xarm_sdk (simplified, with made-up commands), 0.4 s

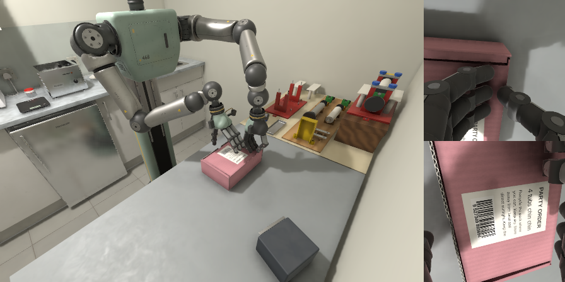R 537 8 112, 30 0 -95, 95 -1 30, 126, tips 0 -76 145, 23 74 147, 0 74 147, -23 74 147. L 637 91 93, 7 1 -100, 100 -1 7, 4, tips 0 12 145, 23 -9 147, 0 -9 147, -23 -10 146. Base. Camera 954 -491 613, -57 57 -59, 73 69 -4
right.set_servo_cartesian([537.3, 8.4, 111.6, 162.5, 0.1, 89.4])
right.set_gripper_position(850)
right.move_thumb(0.0, -75.5, 145.1)
right.move_index(23.0, 73.8, 146.6)
right.move_middle(0.0, 73.8, 146.7)
right.move_ring(-23.0, 74.1, 146.5)
left.set_servo_cartesian([636.8, 91.2, 93.4, 176.1, -0.4, 89.7])
left.set_gripper_position(25)
left.move_thumb(0.0, 12.1, 144.8)
left.move_index(23.0, -9.4, 146.8)
left.move_middle(0.0, -9.3, 146.6)
left.move_ring(-23.0, -9.8, 146.5)
base.move(0.0, 0.0, 0.0)

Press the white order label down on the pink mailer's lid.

right.set_servo_cartesian([542.4, 7.8, 107.8, 164.5, 0.2, 89.4])
right.move_thumb(0.0, -75.4, 145.2)
right.move_index(23.0, 74.5, 146.5)
right.move_middle(0.0, 73.7, 146.8)
right.move_ring(-23.0, 73.7, 146.7)
left.set_servo_cartesian([636.6, 91.3, 83.5, 176.1, -0.6, 89.8])
left.set_gripper_position(63)
left.move_index(23.0, -14.4, 147.8)
left.move_middle(0.0, -15.3, 148.6)
left.move_ring(-23.0, -13.1, 149.4)
base.move(0.0, -0.2, 0.0)
